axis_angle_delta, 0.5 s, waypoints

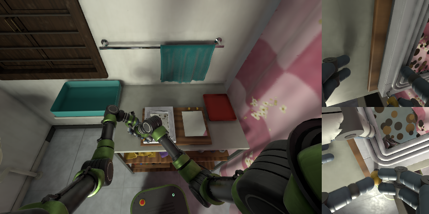R 453 20 841, -1 -3 -100, -44 -90 3, 4, tips 0 -10 128, 12 12 131, -12 10 131. L 523 40 818, -23 -34 -91, -14 -92 37, 80, tips 0 50 145, 12 -48 147, -12 -47 147. Base. Head -11 54. Camera 100 -14 1663, 57 -12 -81, -20 -98 0

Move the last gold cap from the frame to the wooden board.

right position: 0.0 -3.7 2.5; rotation: -0.46 0.89 0.03 0.2; gripper: 0.0; thumb: 0.0 0.7 -0.3; index: 0.0 -1.2 -0.8; middle: 0.0 -1.0 -0.7
left position: -0.2 0.2 -1.4; rotation: 0.99 0.07 0.13 3.6; gripper: 6.5; thumb: 0.0 -2.7 -0.2; index: 0.0 0.0 0.0; middle: 0.0 0.0 0.0
